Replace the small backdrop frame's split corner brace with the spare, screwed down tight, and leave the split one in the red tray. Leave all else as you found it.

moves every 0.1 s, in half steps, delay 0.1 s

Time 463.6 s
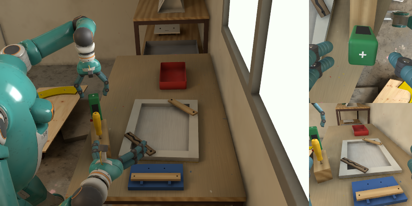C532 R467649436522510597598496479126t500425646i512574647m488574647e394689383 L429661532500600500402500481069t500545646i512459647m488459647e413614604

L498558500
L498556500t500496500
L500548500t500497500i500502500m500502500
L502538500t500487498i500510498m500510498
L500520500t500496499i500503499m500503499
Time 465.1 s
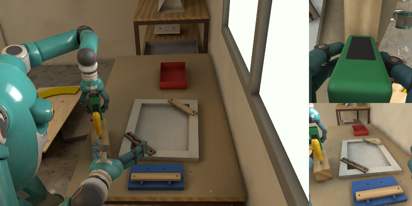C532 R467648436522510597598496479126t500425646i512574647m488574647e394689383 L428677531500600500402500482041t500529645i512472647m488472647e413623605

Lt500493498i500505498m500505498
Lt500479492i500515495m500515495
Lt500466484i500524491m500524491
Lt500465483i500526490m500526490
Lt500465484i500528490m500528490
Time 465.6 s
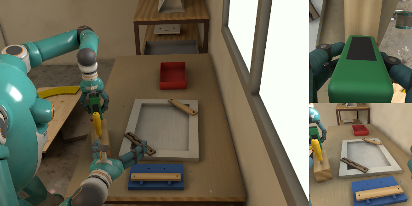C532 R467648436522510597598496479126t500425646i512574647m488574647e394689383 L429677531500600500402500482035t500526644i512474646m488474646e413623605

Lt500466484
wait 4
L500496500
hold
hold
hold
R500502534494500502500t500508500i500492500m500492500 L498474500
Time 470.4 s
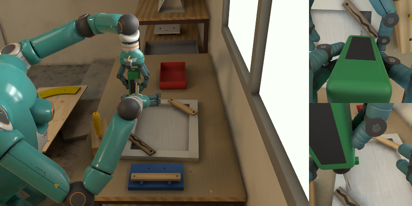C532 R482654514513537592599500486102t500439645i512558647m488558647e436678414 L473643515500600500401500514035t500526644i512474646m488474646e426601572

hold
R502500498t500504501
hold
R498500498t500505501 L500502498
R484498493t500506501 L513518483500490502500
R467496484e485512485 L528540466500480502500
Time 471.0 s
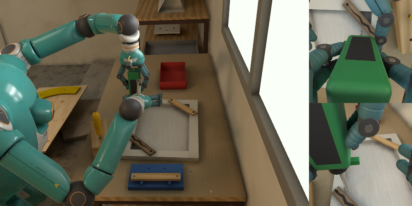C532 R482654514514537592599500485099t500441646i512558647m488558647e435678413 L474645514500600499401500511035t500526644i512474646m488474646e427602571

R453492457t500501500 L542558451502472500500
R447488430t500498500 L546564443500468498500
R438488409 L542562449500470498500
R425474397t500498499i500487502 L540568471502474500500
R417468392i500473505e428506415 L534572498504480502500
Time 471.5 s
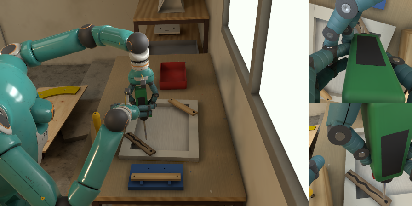C532 R468652495512537592599503486109t500441646i512570644m488565646e424681398 L484659501502600500401502487035t500532645i512480645m488480645e431609555

R429492391i500484503m500492501e415508420 L512552497i500523490
R439498400498500496500i500497501m500498500e416508434 L502522498t500463484i500526488m500526489
R446500412i500502500
R459502433
R473500454
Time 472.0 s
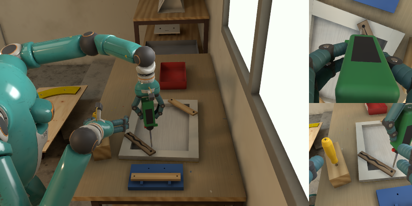C532 R454651471514537592599500485100t500441645i512557647m488558647e407682383 L485667500500600500401500484035t500530645i512478646m488477646e432613552

R488500477i500501500
R497500492
hold
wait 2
L496504496
L493510491t500464485i500528488
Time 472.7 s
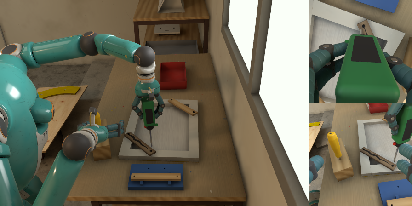C532 R451651467513537592599500486100t500441645i512558646m488558647e401683380 L485667500500600500401500484035t500530645i512478646m488477646e432613552

L493514491
L496514496
L498520498
L498526500
L498532500
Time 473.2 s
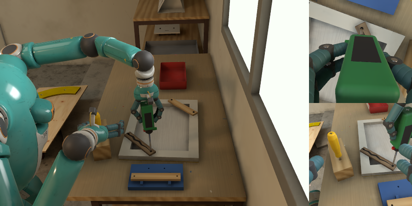C532 R451651467513537592599500486100t500441645i512558646m488558647e401683380 L484670499500600500401500484035t500530645i512478646m488477646e432615553

R500502500 L500532500
L502526502t500462483i500523491m500524491
L502522502
L502518502
L500516500
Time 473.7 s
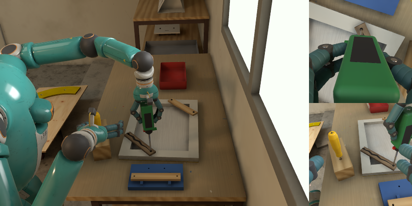C532 R451652467513537592599500486100t500441645i512558646m488558647e401683380 L484670499500600499401500484035t500528644i512476645m488476645e432615553

L500514502
L500512502
hold
L500514500
L500514500
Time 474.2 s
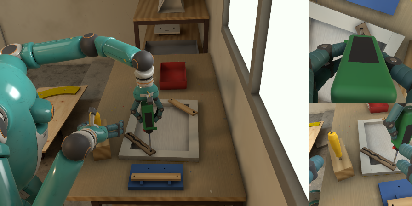C532 R451651467513537592599500486100t500441645i512558646m488558647e401683380 L484670499501600499401500484035t500528644i512476645m488476646e432615553

L500514500
hold
L500514502
hold
hold
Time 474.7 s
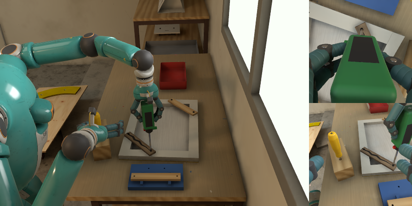C532 R451651467513537592599500486100t500441645i512558646m488558647e401683380 L484669499501600499401500484035t500528644i512476645m488476646e432614553

L500516500
L500516500
L500516500
L500516502
L500516502
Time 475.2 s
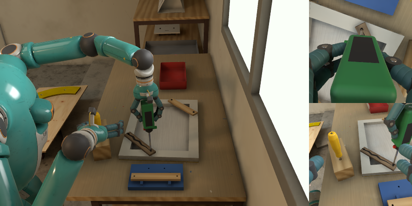C532 R451651467513537592599500486100t500441645i512558646m488558647e401683380 L484668498501600499401501484035t500528644i512476645m488476646e432614553

L500516502
L500514500
hold
hold
hold
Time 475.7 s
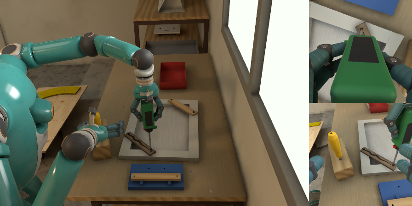C532 R451651467513537592599500486100t500441645i512558646m488558647e401683380 L484668498501600500401500484035t500528644i512476645m488476646e432614552

hold
hold
hold
hold
hold
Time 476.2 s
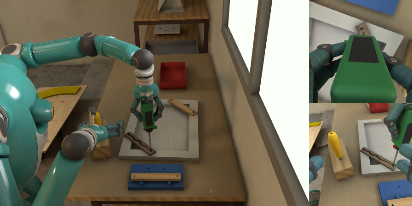C532 R451651467513537592599500486100t500441645i512558646m488558647e401683380 L484668498501600500401500484035t500528644i512476645m488476646e432614552

hold
L500508502
L500502502
L500494500
L498484502
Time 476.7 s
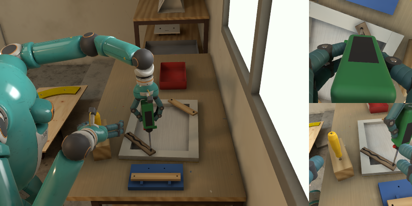C532 R451651467513537592599500486100t500441645i512558646m488558647e401683380 L484668499500600500401500484035t500528644i512476646m488476646e432614552

L491468507
L483456521
L461470547
L441490576
L427502593
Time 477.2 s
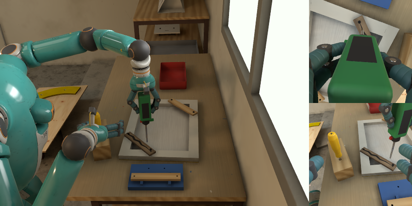C532 R451651467513537592599500486100t500441645i512558646m488558647e401683380 L478661506500600500401500484035t500527644i512475646m488475646e430609567

L423502597
L426506589t500465484i500527489m500527489
L437508576
L461520547
L485532521
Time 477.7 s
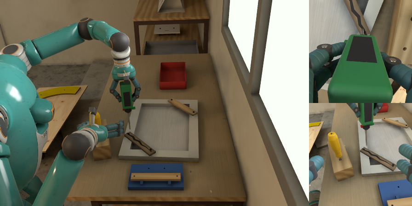C532 R451651467513537592599500486100t500441645i512558646m488558647e401683380 L461662527501600500401501484035t500527644i512475646m488475646e421610591

L498526504
hold
hold
hold
L500504500
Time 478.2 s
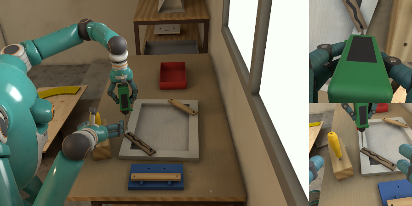C532 R451651467513537592599500486100t500441645i512558646m488558647e401683380 L459667530500600500401500484035t500527644i512475646m488475646e420612594

L504512496
L506522496
R500500500 L504528498
L502530500
L498532500
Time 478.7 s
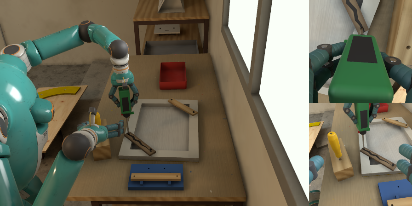C532 R451651467513537592599500486100t500441645i512558646m488558647e401683380 L460670529501600500401501484035t500527644i512475646m488475646e420614593

hold
L500524502
L500518504i500527490m500527490
L498516504
L498514502
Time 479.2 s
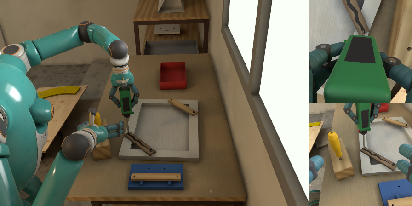C532 R451652467513537592599500486100t500441645i512558646m488558647e401683380 L460670529501600500401501484035t500526644i512474646m488474646e421614593

hold
L500512502
hold
hold
L498514502
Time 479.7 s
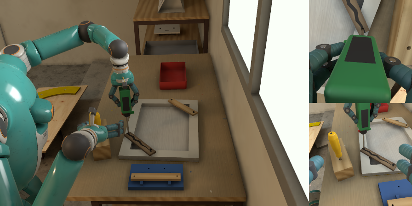C532 R451651467513537592599500486100t500441645i512558646m488558647e401683380 L460670529501600500401501484035t500526644i512474646m488474646e421614593

L498514502
L500514502
L500514502
hold
L498514502
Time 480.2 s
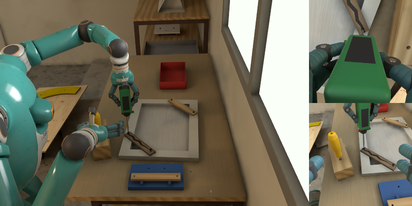C532 R451651467513537592599500486100t500441645i512558646m488558647e401683380 L460669529501600500401501484035t500526644i512474646m488474646e420614593

L498514502
L500514502
L500514502
hold
L498514502
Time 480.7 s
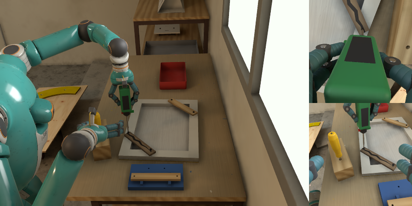C532 R451651467513537592599500486100t500441645i512558646m488558647e401683380 L460668529501600500401501484035t500526644i512474646m488474646e420613593

hold
L500514502
hold
hold
hold
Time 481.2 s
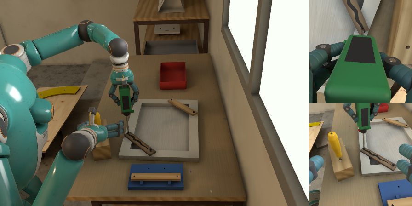C532 R451651467513537592599500486100t500441645i512558646m488558647e401683380 L460668529501600500401501484035t500526644i512474646m488474646e420613593

L498512502
L498506502
L500500502
L500492502
R504500504 L500482500
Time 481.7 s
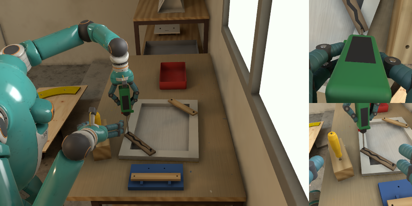C532 R451651467513537592599500486100t500441645i512558646m488558647e401683380 L460668529500600500401500484035t500527644i512474646m488474646e420613593

R515500519 L502460496500502500500
R531502540 L507444488500506500500
R546502559 L524434472500516500500
R555502570 L539432457500528502500
R559502574 L544434451500532500500
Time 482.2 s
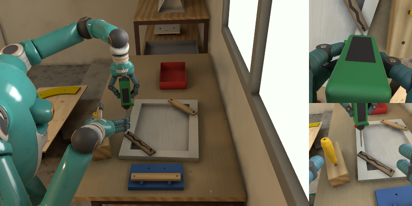C532 R457651475513537592599500486100t500441645i512558646m488558647e409682384 L462657527500600500401500489035t500527644i512474646m488474646e422608589

R557502576 L541440453500530500500
R541502575 L533452462500524500500
R525502566e541502551 L522466473500516500500
R512500551 L511482487500508498500
R505500538
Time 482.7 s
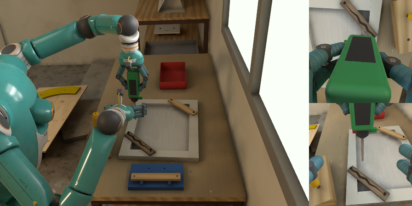C532 R470651496513538592599500486100t500441645i512558646m488558647e427680399 L472643515499600500401499514035t500527644i512474646m488474646e427602572

R503500520
hold
R500502500
hold
hold
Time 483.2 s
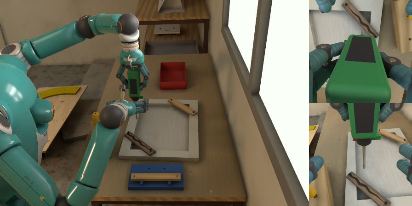C532 R470651500513538592599500485100t500441645i512558646m488558647e428680401 L473643515500600500401500515035t500527644i512474646m488474646e426602572

hold
R500508522
R501514544
R502516554
R502518552
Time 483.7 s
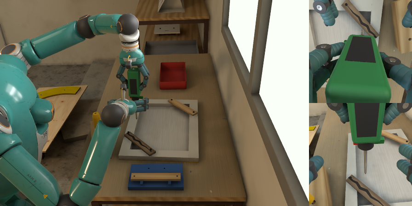C532 R470653506513538592599500486100t500441645i512558646m488558647e429680404 L473643515500600500401500515035t500527644i512474646m488474646e426602572

R499514540
R492508526
R485502513
R481500507
R480500503
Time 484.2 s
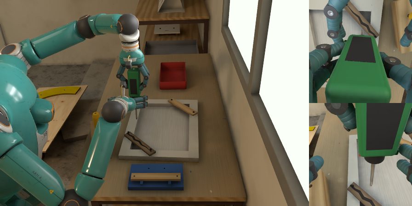C532 R469656514514538592599500485101t500441645i512559646m488558647e431682410 L473643515500600500401500515035t500527644i512474646m488474646e426602572

R480500503
Ri500495501
hold
hold
R513498491i500496501 L506500524490494493500
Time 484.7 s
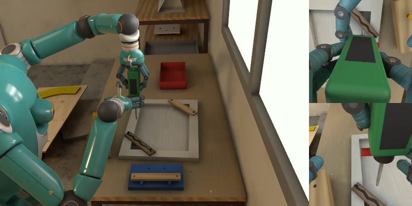C532 R466656514514538592599500485101t500441645i512560646m488558647e430682410 L472643515500600500401500515035t500527644i512474646m488474646e426602572

R524496478 L512500551479488487500
R521488455e494492476 L517498573469484480500
R514484439496500500500t500504500i500496500m500496500 L518498583465482478500
R512496447486498501500t500512500i500489499m500488500 L520500588463482477500
R516514471476498502500m500488500 L520502586461482477500
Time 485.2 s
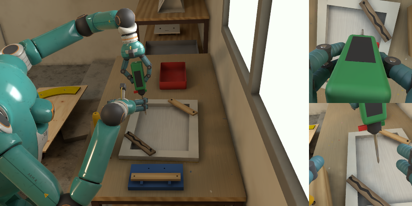C532 R470654503513542590599500486091t500445645i512553647m488554647e430678403 L477643533519595474402519498035t500527644i512474646m488474646e416609599

R518528497470498504500t500509500i500488500m500488500 L520502588462480475500
R519536513466498506500t500505500i500487500m500488500 L520502590462480475500
R517538517464498505500t500504500i500488500m500488500 L518502587464482475500e419536575
R517538517464498503500t500506500i500488500m500488500 L518502585463482477500e419532563
R519538517466498504500t500508500i500488500m500488500 L517500577465482478500
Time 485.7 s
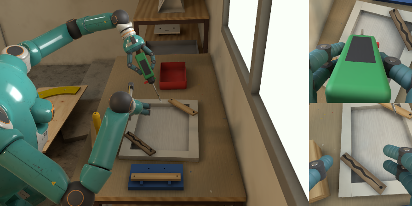C532 R475663504509568573599500488062t500456645i512535646m488536647e440667407 L484644555545574450411534471035t500527644i512474646m488474646e395620621

R519536517466498504500t500511500i500488500m500488500 L515500567471484480500
R517538519464498503500t500512500i500488500m500488500 L512502553479488487500
R517538519464498503500t500512500i500495500m500495500 L509500537485492491500
R519538517466498504500t500512500i500495500m500495500 L505500518490494493500
R519538519466498504500i500499500m500499500
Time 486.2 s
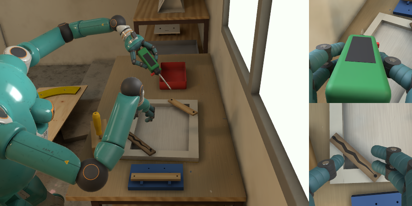C532 R480673508506586550599500489035t500471645i512522647m488523647e447659417 L487644567558558442419537455035t500527644i512474646m488474646e385625627

R517540519466498504500t500507498i500492498m500491498 L498500498500500500500
R517540519466498504500t500502500i500498500m500498500 L500498500
R519540519464498501500t500507499i500495499m500495499e513478573
R519538519466498502500t500518494i500488496m500488496 L500498500
R517540519466498504500t500501500i500499500m500499500
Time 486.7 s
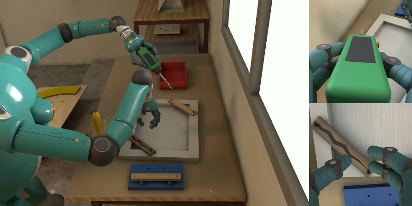C532 R485684512502598520600500491018t500481644i512516646m488517646e453652434 L487644567558557442419537454035t500527644i512474646m488474646e384626627

R515540517468498504500t500495502i500505501m500504501
R509538513480498501500i500508503
R504536506490500499500
R500522500m500502501
hold
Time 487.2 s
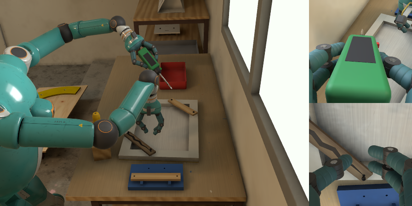C532 R487694515500600500600500492021t500480645i512518647m488518646e453649450 L487644567558557442419537455035t500527644i512474646m488474646e384626627

hold
hold
R498502470
R498504438
R498508420e506502414
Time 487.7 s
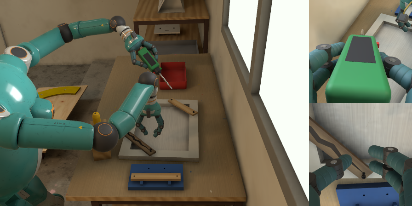C532 R487694508500600500600500492022t500480645i512519647m488519647e453650443 L487644568558557442419537455035t500527644i512474646m488474646e384626627

R495508421e502498418
R496518444
R498522472
R499518492
hold
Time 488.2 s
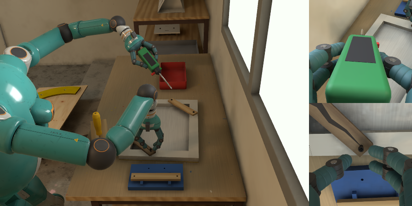C532 R487698496500600500600500492022t500480645i512519647m488519647e453651430 L487644567558557442419537455035t500527644i512474646m488474646e384626627

hold
hold
R500508500
R500516502
R500520502
R500516500
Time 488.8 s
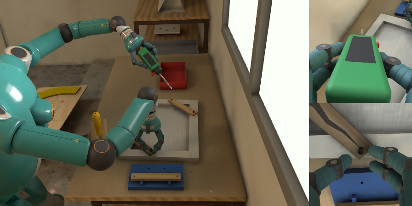C532 R487701497500600500600500492022t500480645i512519647m488519647e452652430 L487644567558557442419537455035t500527644i512474646m488474646e384626627

R500510500
hold
hold
Rt500504500i500495500m500496500
Rm500495500
Rt500504500i500494500m500495500
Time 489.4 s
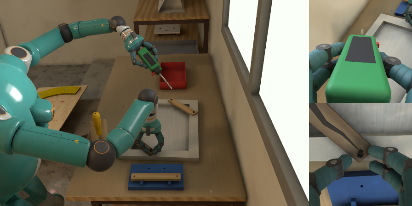C532 R487702497500600500600500492018t500482645i512517647m488517647e452653430 L487644567558557442419537455035t500527644i512474646m488474646e384626627

Rt500504500i500494500m500495500
Rt500504500i500494500m500495500
Rt500504500i500494500m500495500
Rt500504501i500494500m500495500
Rt500504500i500499499m500495500
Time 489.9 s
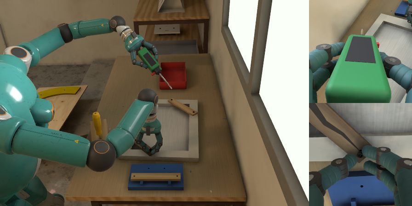C532 R487702497500600500600500492006t500487645i512510647m488511647e452653430 L487644567558557442419537455035t500527644i512474646m488474646e384626627

Rm500495500
Rt500502499i500495498m500499499
Rt500501499
Rt500502499i500493499m500500499
Ri500495499
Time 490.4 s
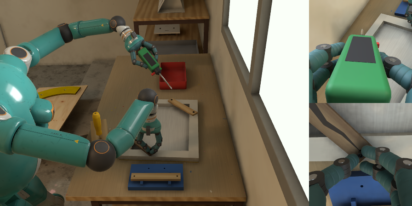C532 R487702497500600500600500492001t500489646i512509647m488506646e452653430 L487644567558557442419537455035t500527644i512474646m488474646e384626627

hold
R498492500
R498484500
R500478498
R500474498
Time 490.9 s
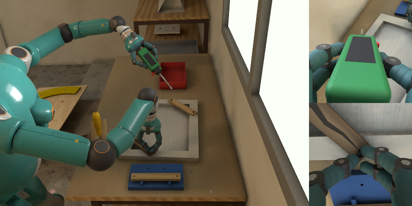C532 R487700497500600500600500492001t500489646i512509648m488506646e452652430 L487644567558557442419537455035t500527644i512474646m488474646e384626627

R502462496500502500500
R505452492500508500500e508468495
R514462477500526500500e505464480
R521484459498542502500
R526496450498552502500
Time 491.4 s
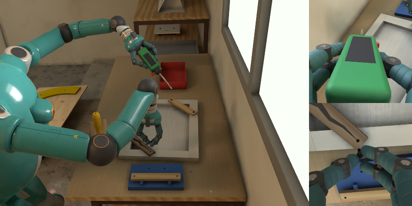C532 R489691493500600500598500479001t500489646i512509648m488506646e454645427 L487644567558557442419537455035t500527644i512474646m488474646e384625627

R528500448500554500500
R530498448500554500500
R528500448500556500500
R526500448498556500500
R528500446498554500500
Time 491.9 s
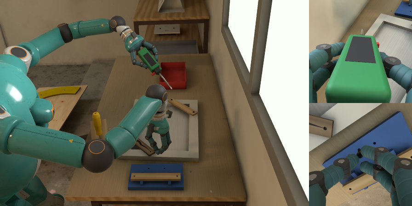C532 R496691479500600500575500434001t500489646i512509648m488506646e452645418 L487644567558557442419537455035t500527644i512474646m488474646e384626627

R530498448500554500500
R528500448500554500500
R526500450498552500500
R523500455498546500500
R518498467500534500500
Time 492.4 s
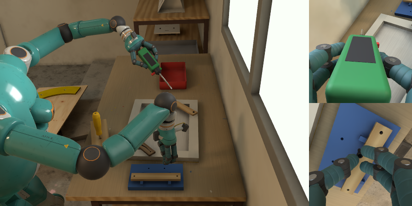C532 R503690465500600500535500406001t500489646i512509648m488506646e451644413 L487644567558557442419537455035t500527644i512474646m488474646e384626627

R512498477500524500500
R507500488500514500500
hold
hold
hold
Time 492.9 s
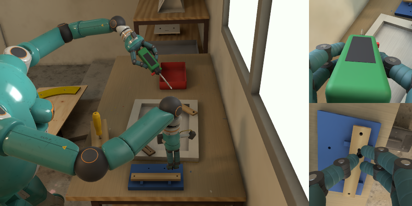C532 R506690461500600500519500402001t500489646i512509648m488506646e450644412 L487644567558557442419537455035t500527644i512474646m488474646e384626627

R512508501
R522516500
R518522499
R508520499
R502514500
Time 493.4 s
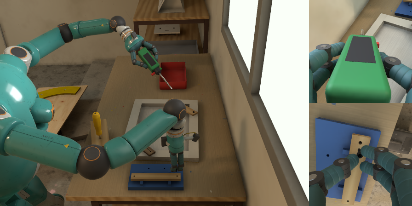C532 R509694461500600500520500402001t500489646i512509648m488506646e451644414 L487644567558557442419537455035t500527644i512474646m488474646e384626627

hold
R498500500
hold
hold
R502510498
